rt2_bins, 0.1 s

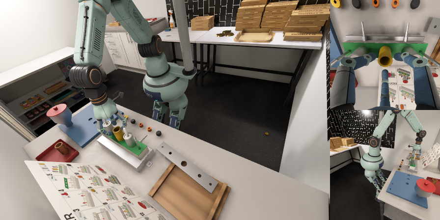R 450 153 951, 0 0 -100, 49 87 0, 48, tips 0 -32 146, 28 16 146, -28 16 147. Base. Camera 633 653 1397, -54 -53 -65, -58 79 -17

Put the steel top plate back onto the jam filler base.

0 128 128 143 128 128 128 168 128 128 128 128 128 128 128 128 128 128 128 128
